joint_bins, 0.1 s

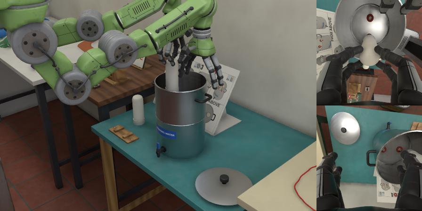R joints 5 29 75 10 118 151 8, 611 -244 359, 0 1 -100, -25 97 1, 126, tips 19 -74 146, 18 74 146, -18 73 147, -18 -73 147. L joints -27 51 38 26 113 156 155, 609 -73 371, 0 0 -100, -97 -26 0, 22, tips 20 17 145, 18 -20 146, -18 -22 147, -18 23 146. Torso joints 749. Base. Camera -124 -1166 886, 46 75 -47, 85 -53 -3

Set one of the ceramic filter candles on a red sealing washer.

128 128 128 128 128 128 128 255 128 128 128 128 128 128 128 128 128 128 128 128 128 125 120 137 133 122 133 14 128 128 128 128 128 128 128 128 128 128 128 128 128 128 128 128
